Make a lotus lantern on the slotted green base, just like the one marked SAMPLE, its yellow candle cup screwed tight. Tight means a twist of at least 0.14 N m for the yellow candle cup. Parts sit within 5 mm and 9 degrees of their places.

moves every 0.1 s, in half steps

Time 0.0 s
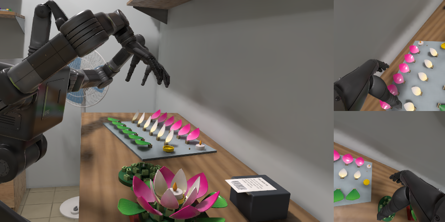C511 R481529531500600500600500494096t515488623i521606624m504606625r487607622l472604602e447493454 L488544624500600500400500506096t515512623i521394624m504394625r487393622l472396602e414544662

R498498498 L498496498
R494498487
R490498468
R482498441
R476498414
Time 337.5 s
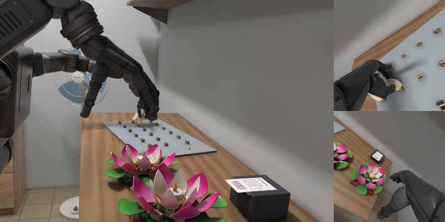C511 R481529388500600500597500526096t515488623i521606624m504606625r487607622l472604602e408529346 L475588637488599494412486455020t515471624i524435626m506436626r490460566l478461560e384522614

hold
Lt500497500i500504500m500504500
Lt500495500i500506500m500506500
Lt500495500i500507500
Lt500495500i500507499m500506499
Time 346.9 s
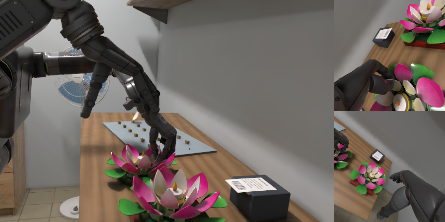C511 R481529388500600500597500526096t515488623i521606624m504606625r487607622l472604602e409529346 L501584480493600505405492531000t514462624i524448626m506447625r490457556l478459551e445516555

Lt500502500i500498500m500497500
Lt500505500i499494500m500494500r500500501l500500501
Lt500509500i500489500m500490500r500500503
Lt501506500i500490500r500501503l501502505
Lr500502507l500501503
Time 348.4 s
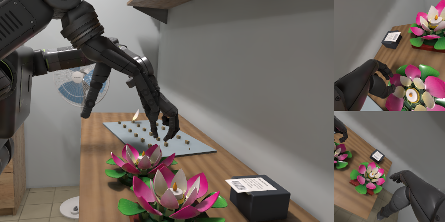C511 R482529387500600500597500526096t515488623i521606624m504606625r487607622l472604602e409529346 L500566489493600504404492527020t515471624i523436626m506436625r490460566l479461559e442506560

L475462630500486502500e449476598
L474484638500484502500e444486597
L472492637500484502500e438496594
L470498639499484504500e431504589
L470500639499482504500e427508584
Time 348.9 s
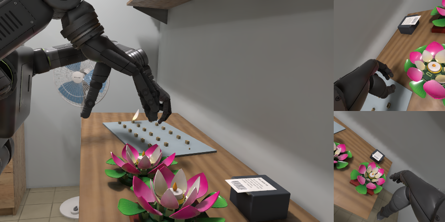C511 R481529388500600500597500526096t515488623i521606624m504606625r487607622l472604602e409529346 L494563524491600502401490513020t515471624i523436626m506436625r490460566l479461559e426503586

L472500639500482502500e424512576
L472498637500482502500e422510567
L469500641500480502500e418510561
L471498641502480502500
L472498639502480502500
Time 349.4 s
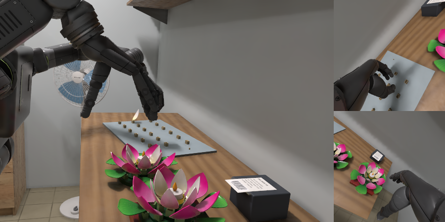C511 R481529388500600500597500526096t515488623i521606624m504606625r487607622l472604602e408529346 L487563561489599501401489496020t515471624i523436626m506436625r490460566l479461559e405507604

L472500637500480502500
L472500639500480502500
L469498641500480502500e432514524
L470498639500480502500e441512520
L472498639500480502500e447512515
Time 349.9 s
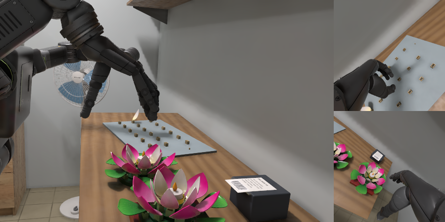C511 R481529388500600500597500526096t515488623i521606624m504606625r487607622l472604602e408529346 L480563596488599497403488478020t515471624i523436626m506436625r490460566l479461559e387511613

L472502639500482502500e456514512
L472500639500482500500e467510507
L472500639500482500500
L472502639500482502500
L470510635500484502500
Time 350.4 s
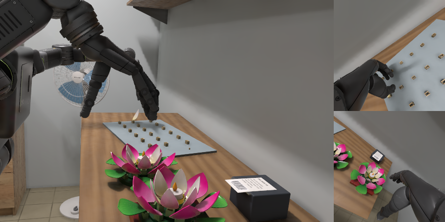C511 R481529388500600500597500526096t515488623i521606624m504606625r487607622l472604602e409529346 L473564633487599494408486463020t515471624i523436626m506436625r490460566l479461559e380515615

L471520631500486500500
L473540615502488500500e512512500
L477556588502490500500e512512498
L485552548502494500500
L491536519
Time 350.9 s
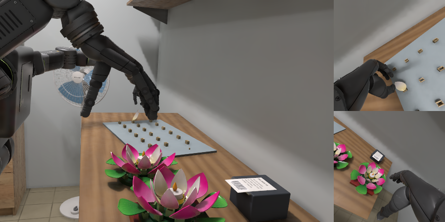C511 R481529388500600500597500526096t515488623i521606624m504606625r487607622l472604602e408529346 L467575655487599493412485455020t515471624i523436626m506436625r490460566l479461559e382518615

L498518502
hold
hold
hold
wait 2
L502498498
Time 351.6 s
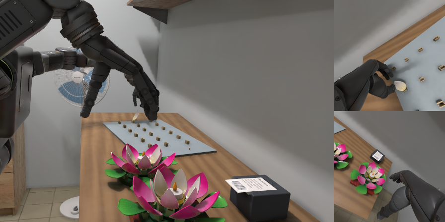C511 R481529388500600500597500526096t515488623i521606624m504606625r487607622l472604602e408529346 L467577656487599494412486455020t515471624i523436626m506436625r490460566l479461559e382519615

L503500496
hold
hold
L500498500
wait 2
L498508500500498500500
L496520499
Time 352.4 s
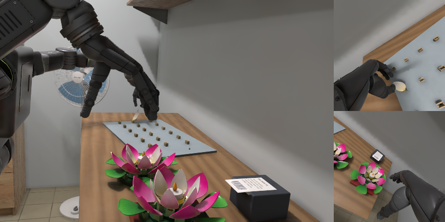C511 R481529388500600500597500526096t515488623i521606624m504606625r487607622l472604602e408529346 L468577655487599493412486455020t515471624i523436626m506436625r490460566l479461559e382519615

L496532499
L496536499
L496534497
L496528497
L498516498
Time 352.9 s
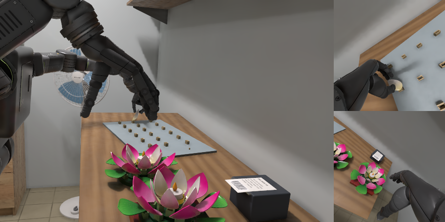C511 R481529388500600500597500526096t515488623i521606624m504606625r487607622l472604602e408529346 L467586655487599493412486455020t515471624i523436626m506436625r490460566l479461559e382522615

L500508500
hold
hold
hold
Lt500495500i500506500m500505500
hold
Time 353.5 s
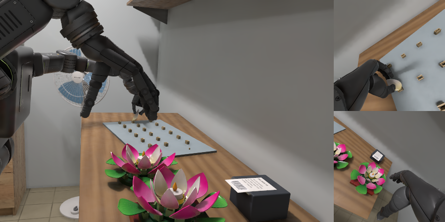C511 R481529388500600500597500526096t515488623i521606624m504606625r487607622l472604602e408529346 L467587655487599493412486455015t515469624i523438626m506438625r490460566l479461559e382523615

Li500506500m500505500
Lt500496500i500506500m500505500
Lt500496500i500506500m500505500
Lt500496500i500507499m500505500
Lt500496500m500505500
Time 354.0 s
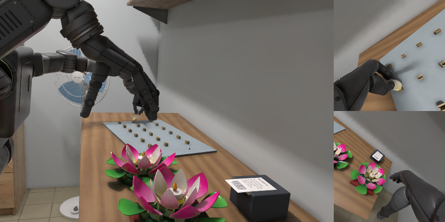C511 R481529388500600500597500526096t515488623i521606624m504606625r487607622l472604602e408529346 L467587655487599493412486455001t515463624i524448626m506446625r490460566l479461559e382523615

Lt500496500m500505500
Lt500498499m500501499
L500496500t501493497i499504499m500502498r500500498l500500499
L500490500t501488495i498507498m500504497r500500497l501500497
L500484500t501487495i498507497m500505497
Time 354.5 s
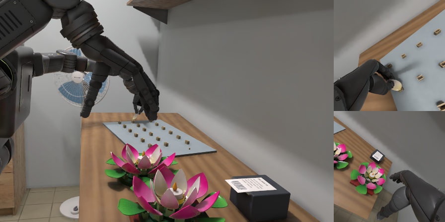C511 R481529388500600500597500526096t515488623i521606624m504606625r487607622l472604602e408529346 L467586655487599493412486455000t515460624i524449626m506448625r490460564l479461557e382522615

L498478500i498508497m500506497r500500497l501499497
L500474498r500500497
L500476498l500500498
Lr500500497l500500498
hold
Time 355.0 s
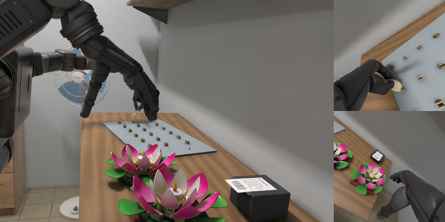C511 R481529388500600500597500526096t515488623i521606624m504606625r487607622l472604602e408529346 L466582655487599493412486455000t515460624i524449625m507448624r490460560l479460554e381521615

Lt502487496r500499497l500499498
hold
L500496500
L500484498500498500500r500499498l500499498
L501468492500496500500
L506450458500490500500
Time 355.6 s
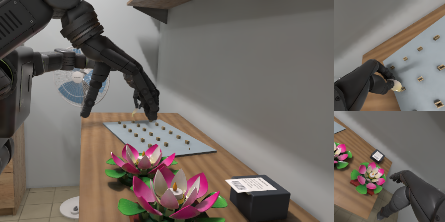C511 R481529388500600500597500526096t515488623i521606624m504606625r487607622l472604602e408529346 L467578654488599493413486453000t515460624i524449626m507448625r490458556l478458551e380520615

Re500500498 L510438419500484498500r499499499e473474502
L515444385500478498500e475474502
L515462369500472500500e492482499
L518478359498468500500e511486495
L521486357498468500500e529482494
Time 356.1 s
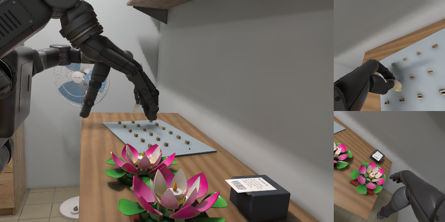C511 R481529388500600500597500526096t515488623i521606624m504606625r487607622l472604602e408529346 L470567622491599491426487434000t515460624i524449626m507448625r490458556l478458551e376515615

L521492357498466500500e550478489
L520492359500464500500e567474483
L519492357500462500500e580474477
L519490357498462500500e592468467
L518492359498462500500e604468454
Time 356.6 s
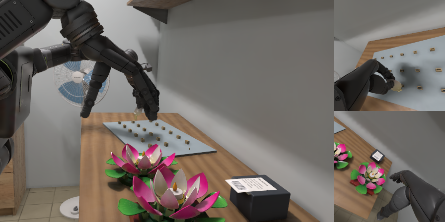C511 R481529388500600500597500526096t515488623i521606624m504606625r487607622l472604602e409529346 L475565585496599489451488414000t515460624i524449626m507448625r490458556l478458551e394509610

L518490359500462500500e612470441
L518492359500462500500e613474430
L519492357498462500500e613478415
L519490357498462500500e607476402
L518490359500462500500e598462385
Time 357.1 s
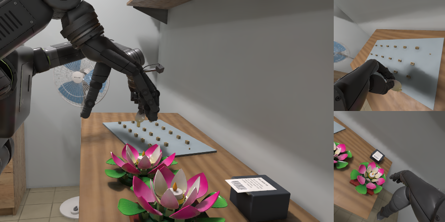C511 R481529388500600500597500526096t515488623i521606624m504606625r487607622l472604602e408529346 L479563548500599489482489402000t515460624i524449626m507448625r490458556l478458551e422502591

L516490359500464500500t503487495m499505498r500499500e583450371
L516490359500466498500e567444360
L516496363500470498500e559468357
L518504365500472500500e554502362
L516532375498474500500e553550384
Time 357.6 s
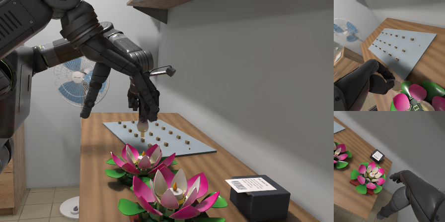C511 R481529387500600500597500525096t515488623i521606624m504606625r487607622l472604602e409529346 L484563511504599491511490401000t516460624i524449626m507448625r490457556l478458551e439493555

L512558391498478500500e550594408
L507566436500486500500e536598447
L503558478e519576483
L500542500e508550501
L497526504498500498500e503530505
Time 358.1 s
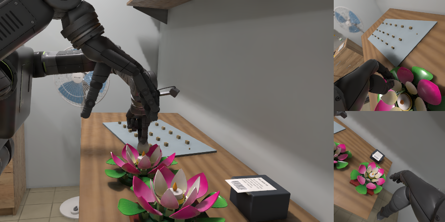C511 R482529388500600500597500526096t515488623i521606624m504606625r487607622l472604602e409529346 L486578499504599491520490402000t516460624i524449626m507448625r490457556l478458551e447513543

L498510502e502516500
hold
hold
hold
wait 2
L497498504
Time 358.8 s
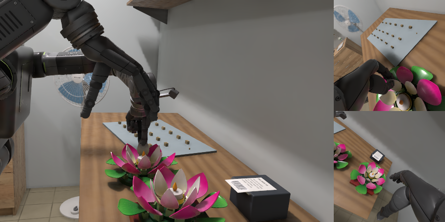C511 R481529388500600500597500526096t515488623i521606624m504606625r487607622l472604602e409529346 L486579499505599491520490403000t516460624i524449626m507448625r490457556l478458551e447515543

hold
L497498504
hold
hold
L498498502
Lt503488496i497509497
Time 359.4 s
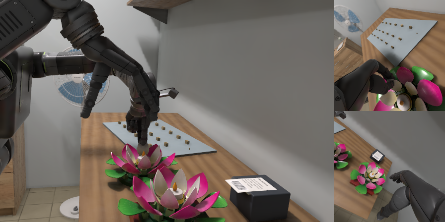C511 R481529388500600500597500526096t515488623i521606624m504606625r487607622l472604602e409529346 L485579500505599491520490403000t516460624i524449626m507448625r490457556l478458551e447515544

hold
hold
hold
hold
hold
Li499507496m499503498
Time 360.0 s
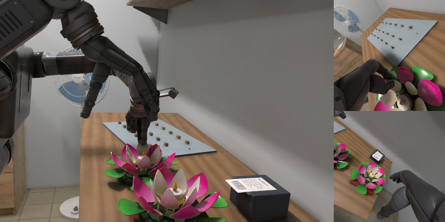C511 R481529388500600500597500526096t515488623i521606624m504606625r487607622l472604602e409529346 L485579500505599491520490403000t516461624i523450626m506448625r490457556l478458551e447515544

L496500501505504497500
L496504501507506495500e500512498
L496506499
L498506502e502520498
L498508502
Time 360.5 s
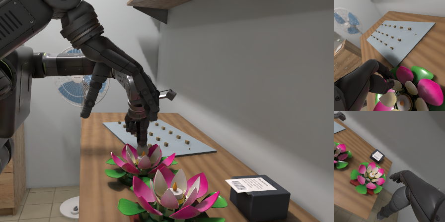C511 R481529388500600500597500526096t515488623i521606624m504606625r487607622l472604602e409529346 L485580500507600494517492402000t516460624i525449625m506447625r490457556l478458551e448517544

L500510502
L498498502
hold
hold
hold
Lt502489496i497509497m500505498
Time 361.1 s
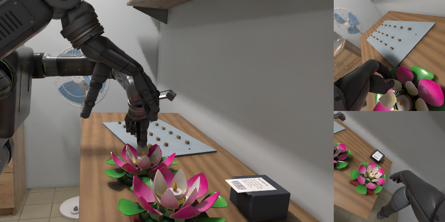C511 R481529388500600500597500526096t515488623i521606624m504606625r487607622l472604602e409529346 L485580500507600494517492402000t516459624i525449625m506447625r490457556l478458551e448518544

hold
hold
hold
L500496500
hold
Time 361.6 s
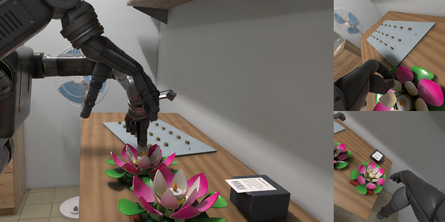C511 R481529388500600500597500526096t515488623i521606624m504606625r487607622l472604602e409529346 L485580500507600493517492402000t516460624i524449626m506447625r490457556l478458551e448518544

L498494502
L498494502
hold
hold
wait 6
L500496502502498502500i497509496
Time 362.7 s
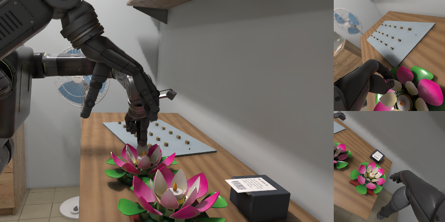C511 R481529388500600500597500526096t515488623i521606624m504606625r487607622l472604602e409529346 L485579500507600494517492402000t516460624i524449626m506447625r490457556l478458551e448518544

L502494500503498508500
L500496498503498508500
L500502500503498505500
L498506502
L498508502500500500500
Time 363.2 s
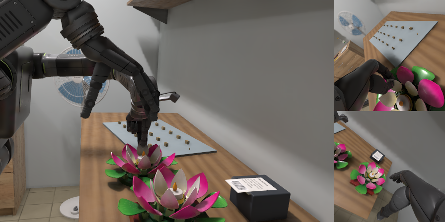C511 R481529388500600500597500526096t515488623i521606624m504606625r487607622l472604602e409529346 L485580500502600496519496402000t516460624i524449625m506447625r490457556l478458551e448518541

L498510502
L500510502
L500510500
L498508500
L498508500
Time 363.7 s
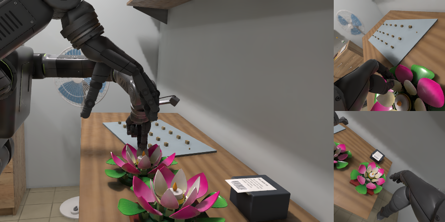C511 R481529388500600500597500526096t515488623i521606624m504606625r487607622l472604602e409529346 L485583499502600496519496402000t516460624i524449625m506447625r490457556l478458551e448520541

L498506500
hold
L498500502
hold
hold
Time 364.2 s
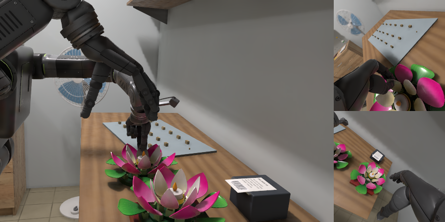C511 R481529388500600500597500526096t515488623i521606624m504606625r487607622l472604602e409529346 L485583499502600496519496402000t516460624i524449625m506447625r490457556l478458551e448521540

hold
Lt502491497i497507497m500503499
Lt501497499i499502499m500501500
Lt500501500i500499500m500499500
Lt500501500
Lt500502500i500499500m500498500
Lt500502500i500498500m500497500
Lt500506500i501492500m500494500r500501501l500501501
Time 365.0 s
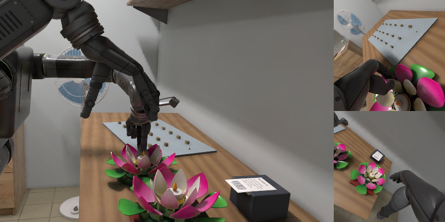C511 R481529388500600500597500526096t515488623i521606624m504606625r487607622l472604602e409529346 L485584499502600496519495402001t515463624i524447626m506445625r490457556l478458551e448521540

Lt500509500i500489500m500491500r500500503
Lt500507500r500502506l501502505
Li499495500r500501504l501501504
Lr500503504l501501506
Lr500502503
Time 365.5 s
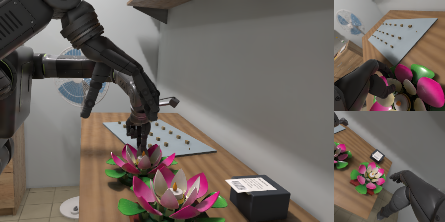C511 R481529388500600500597500526096t515488623i521606624m504606625r487607622l472604602e409529346 L485584499502600496519495402019t515471624i524436626m506436625r490459562l479460556e448521540

Lr500501503l500501504
L500490502l500500502
L499478504r500500502
L497464506r500499502
L495450503t500503500i500497500m500497500
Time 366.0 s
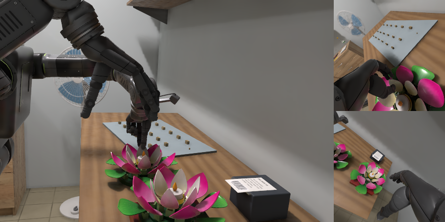C511 R481529388500600500597500526096t515488623i521606624m504606625r487607622l472604602e409529346 L485580500502600496519496402020t515471624i524436626m506436625r490460566l478461560e448519541

L490432484t500508500i500491500m500491500e494446487
R498498502 L481418463t500514500i500486500m500486500e491424464
L474410442t500517500i500483500m500483500e486414443
L470410429e480418428
L470418427e474428428
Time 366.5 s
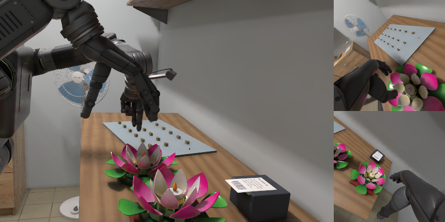C511 R481529388500600500597500526096t515488623i521606624m504606625r487607622l472604602e409529346 L481560489503600496519496402055t515488624i524418626m506418626r490460566l478461560e445501532

L471430433e472440431
L479454452e478460444
L486476470e483476461
L494490487e493492477
Le499502490
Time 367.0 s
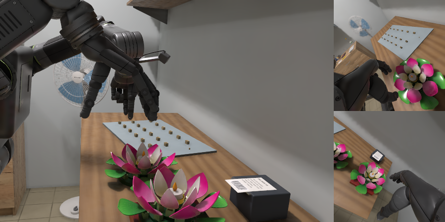C511 R481529388500600500597500526096t515488623i521606624m504606625r487607622l472604602e409529346 L476549477503600496519496402060t515491624i524416626m506416625r490460566l478461560e440491520

hold
hold
hold
hold
hold
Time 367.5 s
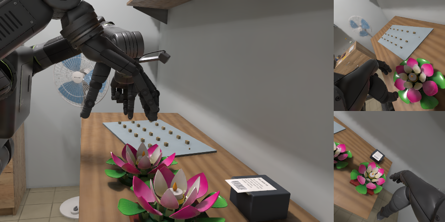C511 R481529388500600500597500526096t515488623i521606624m504606625r487607622l472604602e409529346 L476549477502600496519496402060t515491624i524416626m506416625r490460566l478461560e440491520

hold
hold
hold
hold
hold
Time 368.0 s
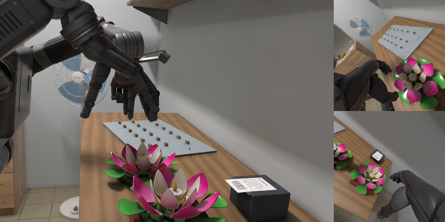C511 R481529388500600500597500526096t515488623i521606624m504606625r487607622l472604602e409529346 L476549477502600496519496402060t515491624i524416626m506416625r490460566l478461560e440491520

done
